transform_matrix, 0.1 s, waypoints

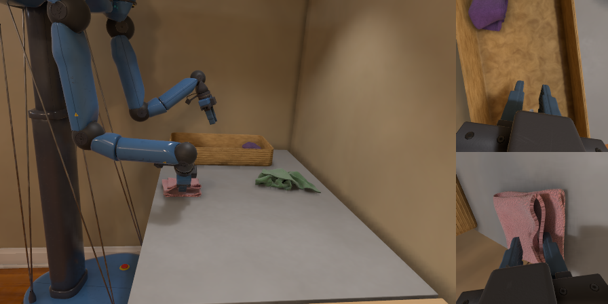R 400 -91 841, -14 66 -74, 15 -73 -67, 34. L 481 375 1001, 37 5 -93, -18 -98 -13, 26. Base. Camera 564 -1198 1306, 0 96 -28, 100 2 6
right matrix: 0.980 0.146 -0.137 0.400 0.200 -0.727 0.657 -0.091 -0.003 -0.671 -0.741 0.841; gripper: 0.034
left matrix: 0.911 -0.180 0.370 0.481 -0.214 -0.976 0.051 0.375 0.352 -0.126 -0.928 1.001; gripper: 0.026
base: 0.000 0.000 0.000

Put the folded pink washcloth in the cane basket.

right matrix: 0.980 0.148 -0.135 0.400 0.200 -0.729 0.655 -0.090 -0.002 -0.669 -0.743 0.840
left matrix: 0.911 -0.176 0.372 0.480 -0.212 -0.976 0.055 0.375 0.354 -0.129 -0.926 1.001
